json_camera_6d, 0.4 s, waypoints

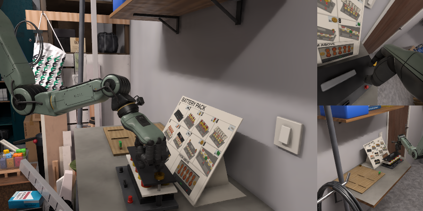R -26 181 760, -2 98 20, 78 14 -61, 21, tips 19 27 149, 20 82 150, 8 52 89, -13 48 79. Base. Camera 453, 2 -98 -20
{"arm": {"position": [-0.026, 0.181, 0.760], "rotation": [0.631, -0.146, 0.762, 0.776, 0.143, -0.615], "gripper": 0.021, "thumb": [0.019, 0.027, 0.149], "index": [0.020, 0.082, 0.150], "middle": [0.008, 0.052, 0.089], "ring": [-0.013, 0.048, 0.079]}, "base": [0.000, 0.000, 0.000]}

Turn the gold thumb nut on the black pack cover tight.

{"arm": {"position": [-0.004, 0.187, 0.738], "rotation": [0.628, -0.148, 0.764, 0.778, 0.145, -0.612], "gripper": 0.024, "thumb": [0.019, 0.027, 0.149], "index": [0.019, 0.086, 0.150], "middle": [0.008, 0.052, 0.089], "ring": [-0.013, 0.048, 0.079]}, "base": [0.000, 0.000, 0.001]}
